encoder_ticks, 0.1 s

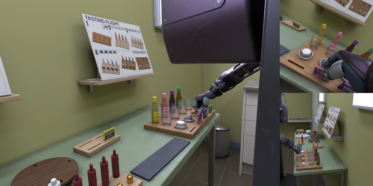R joints 36 71 -68 74 137 -35 -56, 440 -373 922, -7 30 -95, 92 39 5, 0, tips 13 32 105, 20 44 105, 6 45 105, -9 36 47, -18 35 43. Torso joints 813. Base. Camera -141 263 1178, 86 -47 -18, -49 -87 -4
2458,2860,1272,2884,3601,1654,1408,0,13,32,105,20,44,105,6,45,105,-9,36,47,-18,35,43,813,0,0,2048

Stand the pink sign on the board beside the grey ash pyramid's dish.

2460,2843,1277,2845,3615,1619,1406,0,14,50,98,17,35,102,5,36,101,-9,35,47,-18,35,43,813,0,0,2048
